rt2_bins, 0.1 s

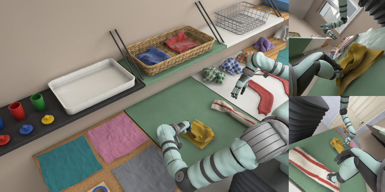R 426 -194 135, 0 0 -100, 1 100 0, 40, tips 12 13 104, 18 66 105, 3 66 105. L 463 125 31, 6 -50 -86, -10 86 -50, 0, tips 12 -31 106, 19 -40 105, 3 -39 106. Base. Camera -146 796 1028, 64 -42 -65, -58 -81 -4

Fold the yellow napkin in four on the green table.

0 128 128 128 128 128 128 129 128 128 128 128 128 128 128 128 128 128 128 127 128 128 128 255 128 128 128 128 128 128 128 128 128 128 128 128
